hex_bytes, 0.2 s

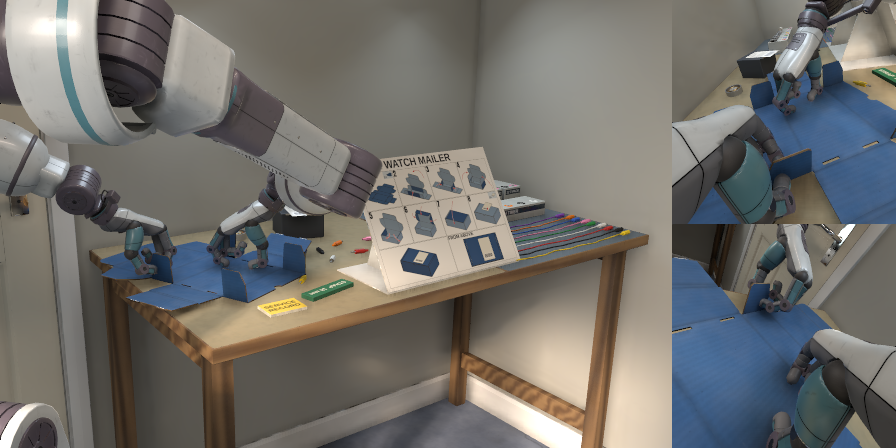R -223 555 1621, -2 100 0, -98 -2 18, 27, tips 24 25 133, 25 91 135, 8 54 93. L -392 539 1532, 30 94 -19, -55 1 -83, 0, tips 24 -44 134, 28 -66 136, 8 -54 93. Base. Camera 557, 0 26 96, 100 -1 0

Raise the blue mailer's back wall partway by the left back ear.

800800800800800800CE68008008008008008008008008008607F07A47E754C7FCFFF80B7EC7DD80B8377DD800800800800800800
